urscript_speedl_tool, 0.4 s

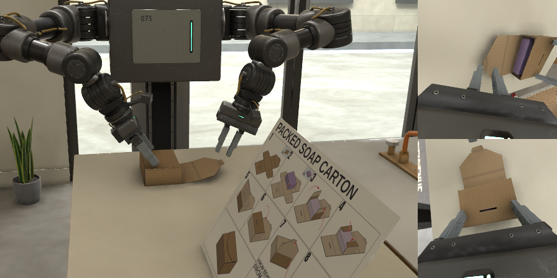R -141 487 1306, 57 81 12, 22 0 -98, 101. L 52 487 1347, -38 92 -4, -92 -38 -2, 22. Base. Camera 550, 1 32 95, 100 -2 0

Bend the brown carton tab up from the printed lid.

speedl(in_tool([0.000, 0.000, 0.000, 0.00, 0.00, 0.00]), a=5) # right
rq_move(21) # right
speedl(in_tool([0.002, -0.022, 0.077, -0.10, 0.10, -0.37]), a=5) # left
rq_move(205) # left
set_base([0.000, 0.000, 0.000])
